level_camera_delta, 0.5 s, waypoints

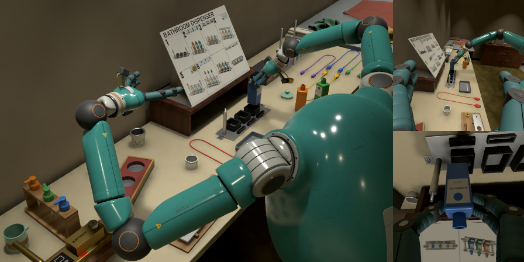R 253 828 1642, -45 82 36, -61 2 -79, 37, tips 0 -27 145, 12 27 146, -12 27 146. L -107 547 1078, 58 7 81, 82 -5 -57, 126, tips 0 75 145, 12 -74 147, -12 -74 147. Base. Camera 969, 0 54 84, 100 0 0

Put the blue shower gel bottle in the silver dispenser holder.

R494514491500499501485t500515496i500488497m500488497 L500500500 B500500500
